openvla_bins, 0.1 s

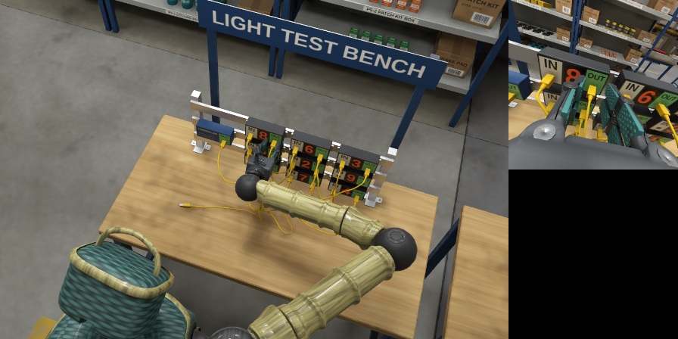R 56 -72 1785, 31 -56 77, 94 31 -16, 36. Base. Camera 2591, 3 -54 -84

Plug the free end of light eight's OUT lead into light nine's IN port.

121 135 121 115 123 123 82 128 128 128
